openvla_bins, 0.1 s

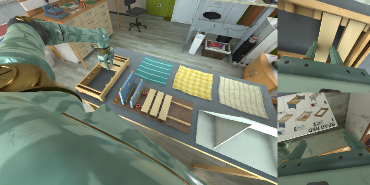R 605 72 143, 10 79 60, 93 14 -34, 110. L -210 -192 715, 0 56 83, 40 -76 52, 39. Base. Head 37 56. Camera 544, 0 -56 -83

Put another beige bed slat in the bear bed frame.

128 128 128 128 128 128 255 128 129 129 128 128 128 67 128 128 128 128 128
